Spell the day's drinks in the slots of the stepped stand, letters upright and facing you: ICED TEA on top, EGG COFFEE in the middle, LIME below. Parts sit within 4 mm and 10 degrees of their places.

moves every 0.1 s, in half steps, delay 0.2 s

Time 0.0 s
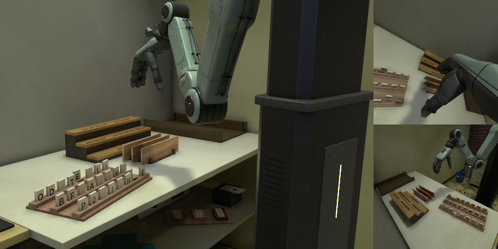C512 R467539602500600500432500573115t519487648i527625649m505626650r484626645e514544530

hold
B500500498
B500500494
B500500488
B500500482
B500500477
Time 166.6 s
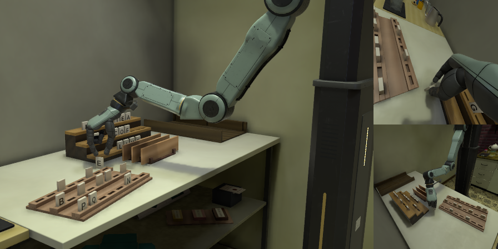C512 R423602618501600500403501477007t519537649i521575650m508552589r487548580e527556593

R500502500502562499500
R499502498502562499500
R499500498502562499500
R500502500502562499500
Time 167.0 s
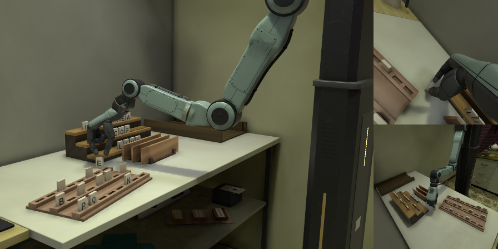C512 R423602618500600499403501525007t519537649i521575650m508552590r487548580e532560586

R500502500502564499500
R499502498502566499500
R497500499502566499500
R500500500502568499500
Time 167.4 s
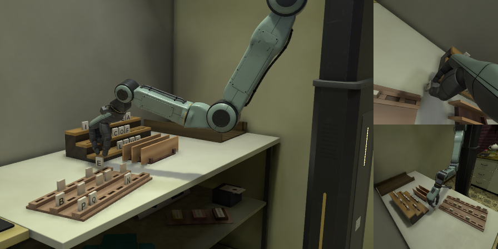C512 R423602618500600499426500567007t519537649i521575650m508552590r487548580e530560581

R500500500499572498500
R499502498499574498500
R499500498501574497500
R499500498501574497500
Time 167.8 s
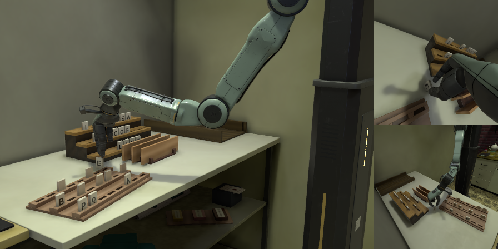C512 R423602618499600499470500595007t519537649i521575650m508552590r487548580e521556578

R500500500499570498500
R500500500499562498500
R500498500499544498500
hold
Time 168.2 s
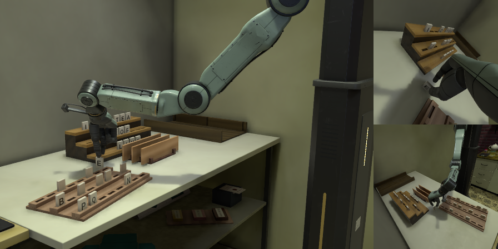C512 R422602618499600500525500597007t519537649i521575650m508552590r487548580e505544578

R502500499499504498500
hold
hold
R495510503505500497500
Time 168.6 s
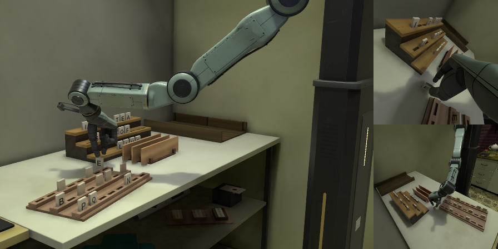C512 R422602618500600500544500590007t519537649i521575650m508552590r487548580e498537579

R491522505510500494500t500503500i500497500
R490526503t500506500i500494500
R495524503t500506500
R499516503t500506500i501494500
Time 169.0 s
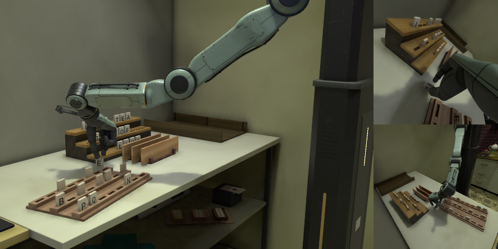C512 R422604619502600503544496590006t519538649i521575650m508552590r487548580e495533578

R501510502t500506500i501494500
Rt500506500i501494500
R499502498t501504498i501496498m500500499
Rt501506497i501492497m500500496r500500497
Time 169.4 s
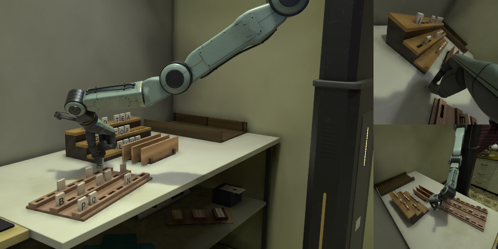C512 R421608619502600504544495590000t519544649i522569651m508552590r487548580e493530579

R498500501r500500496
R498488504t501509498i501491498m500500496
R497476507500496500500m500500496r500500497
R495470512500486500500m500500496r500500497
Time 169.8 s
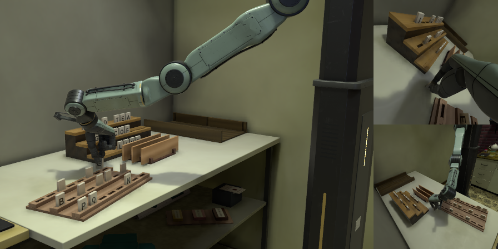C512 R421608619502600504544495590000t519545649i522567651m508552587r487549577e492530579

R492470518500478500500
R488470523500470500500m500500496r500500497
R484470528503464501500
R484472528501462502500m500501497r500501497
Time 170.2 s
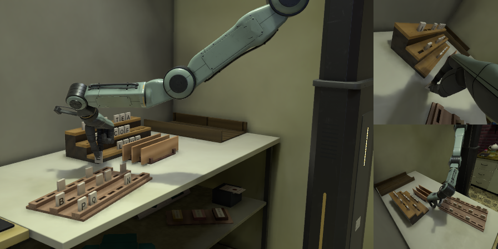C512 R419602622502600504535495594000t519545649i522567651m508552582r487549573e496534579

R486472527500462500500
R487474529500462500500
R486476527501462502500r499502499
R484478528501464502500
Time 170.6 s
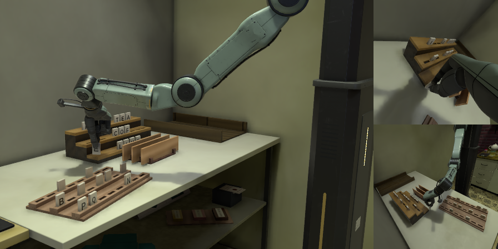C512 R416596628501600505507495600000t519545649i522567651m508553579r487549570e503541581

R486478527500462500500
R487478529500462500500
R487478529501462502500
R487480529501462502500
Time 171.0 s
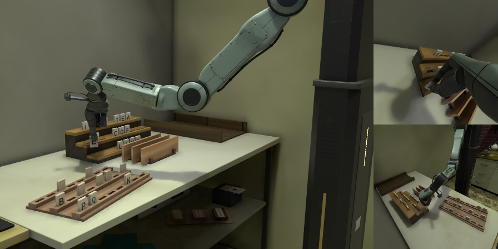C512 R412591634499600505478495597000t519545649i522567651m508553578r486551569e507545585

R486482527498464501500
R484482528498464501500
R484482528501462502500
R484484528501462502500
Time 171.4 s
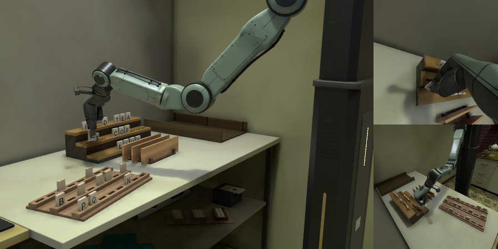C512 R409586640498600504451495587000t519545649i522567651m508553578r486551569e510546589

R486488527500464500500
R489492525498472501500
R491500520498480501500
R493516511501488502500
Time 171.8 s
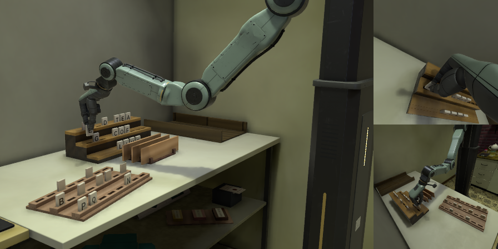C512 R406583646497600504428495570000t519545649i522567651m508553578r486551569e511545595

R498530504501494502500
R501534502
R501530502
R500518500
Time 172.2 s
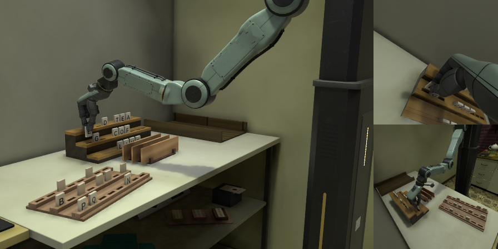C512 R404586649496600503421494561000t519545649i522567651m508553578r486551569e511544598

hold
hold
Rt503509498m500500499
hold
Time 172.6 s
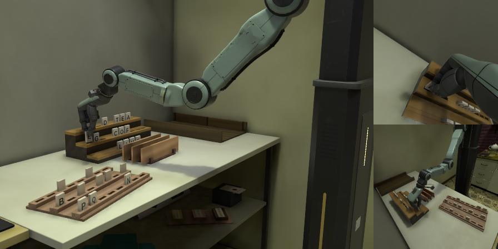C512 R404590649495600504421494561000t519545649i522567651m508553578r486551569e512545598

R503502501501500502500
R503506501502500503500
R503512501
R500514500
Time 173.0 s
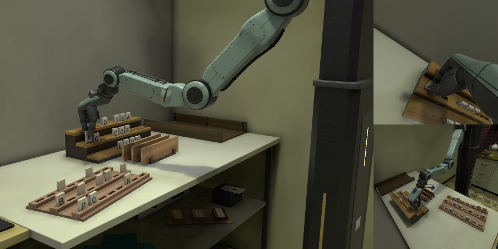C512 R404590649494600504421493561000t520545650i522567651m508553578r486551569e512545598

R500510500
hold
hold
hold
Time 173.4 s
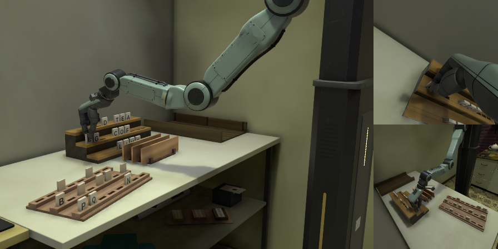C512 R404593649494600504421492561000t520545650i522567651m508553578r486551569e513546597

hold
R500504500t501506498i501493498
R500508500t500502499i500498499
R500508500t500499500i500501500
R500506500
R500504500t500499500i500501500
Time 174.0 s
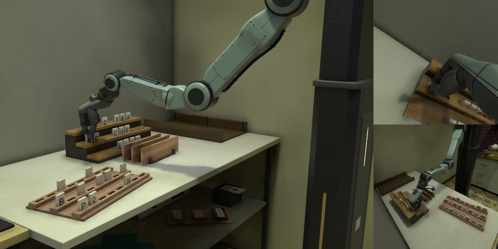C512 R404594649494600504421492561000t519545650i522567651m508553578r486551569e513546597

R500500500i500501500
R500486500t501497500i500503500
R501470497t500495499i499506499m500500502r500499503
R502464487t500494499i499506499m500499506r500499506
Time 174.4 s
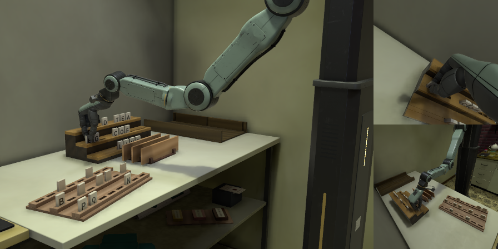C512 R404594649494600504421492561000t519543650i521569651m508553578r486551569e513546597

R505468474m500499505r500499506
R511478447500498500500t500498500i500502500m500500503r500499506
R514486422500494500500m500500503r501498505
R517494404499492498500
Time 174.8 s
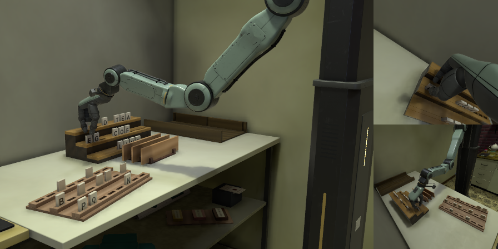C512 R405588646494600505421492561007t519538649i521575650m508552582r486550574e513547596

R519496395499492498500i500499500
R519502395499492498500m499500503
R519504395499492498500
R519506395499492498500m500500503
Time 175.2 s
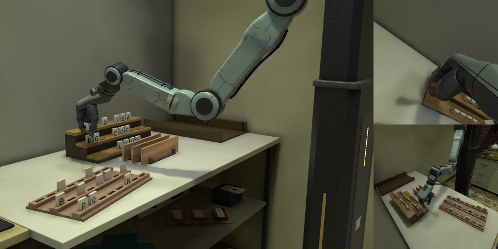C512 R409585627493600504419492557008t519537649i521575650m508552585r487548579e519553587

R519508395499492498500m500500503
R519510395498492497500
R519512395499492498500
R519512395499492498500
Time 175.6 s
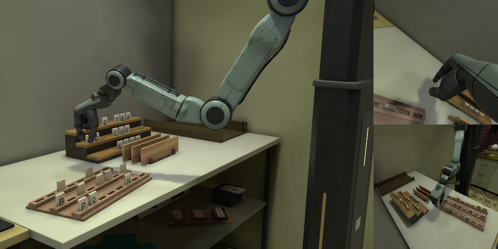C512 R413586604494600504415492553007t519537649i521575650m508552589r487548579e526558578

R519514395499492498500
R518514397499492498500
R519518398499492498500
R519518398497492499500
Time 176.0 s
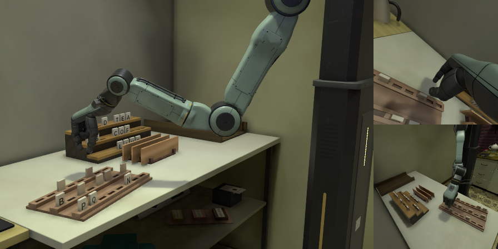C512 R417589580494600503412493547007t519537649i521575650m508552590r487548579e531561570

R520522400497492499500
R518526408499492498500
R516528421499494498500
R510526446
